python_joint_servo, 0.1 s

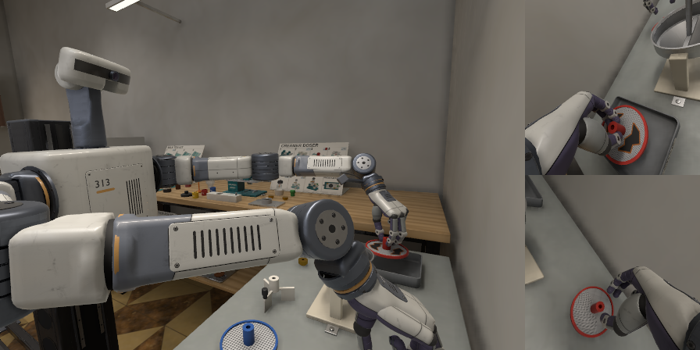R joints 92 26 -96 69 -106 54 -145, 729 -109 80, 0 0 -100, 96 26 0, 36, tips 15 21 124, 24 73 125, 6 73 125, -10 40 66, -21 39 60. L joints 90 31 -90 32 118 -64 -50, 756 312 88, 0 0 -100, -71 70 0, 13, tips 15 -33 124, 24 -60 125, 7 -62 125, -10 -42 56, -22 -42 50. Torso joints 567. Base. Camera 685 -458 393, -36 92 -15, 93 35 -4
right.servo_j([1.611, 0.446, -1.683, 1.198, -1.852, 0.938, -2.533])
right.gripper.move(0.036)
right.move_thumb(0.015, 0.021, 0.124)
right.move_index(0.024, 0.073, 0.125)
right.move_middle(0.006, 0.073, 0.125)
right.move_ring(-0.010, 0.040, 0.066)
right.move_little(-0.021, 0.039, 0.060)
left.servo_j([1.562, 0.538, -1.568, 0.555, 2.055, -1.116, -0.879])
left.gripper.move(0.013)
left.move_thumb(0.015, -0.033, 0.124)
left.move_index(0.024, -0.060, 0.125)
left.move_middle(0.007, -0.062, 0.125)
left.move_ring(-0.010, -0.042, 0.056)
left.move_little(-0.022, -0.042, 0.050)
torso.move(0.567)
base.move(0.000, 0.000, 0.000)

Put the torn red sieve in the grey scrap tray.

right.servo_j([1.611, 0.447, -1.685, 1.201, -1.856, 0.938, -2.528])
right.move_middle(0.006, 0.072, 0.126)
left.servo_j([1.557, 0.540, -1.569, 0.560, 2.053, -1.109, -0.879])
left.gripper.move(0.000)
left.move_thumb(0.017, -0.049, 0.119)
left.move_index(0.023, -0.053, 0.123)
left.move_middle(0.006, -0.054, 0.122)
left.move_ring(-0.010, -0.042, 0.057)
left.move_little(-0.021, -0.042, 0.050)
